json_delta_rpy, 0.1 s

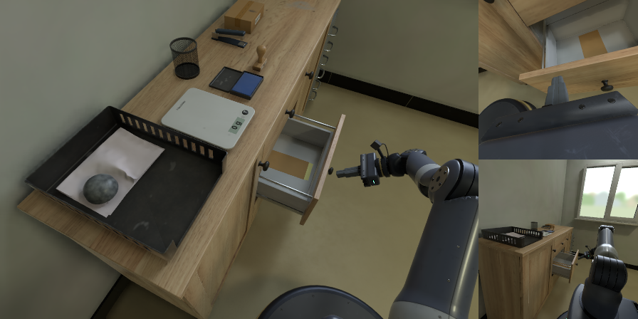R 204 -562 223, 79 18 -59, 14 -98 -11, 0. Camera 336 58 998, 23 -54 -81, -91 -42 3

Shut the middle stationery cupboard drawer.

{"arm": {"position": {"x": 0.8, "y": -13.5, "z": -16.8}, "rotation": {"roll": -1.7, "pitch": -0.5, "yaw": -2.5}}}
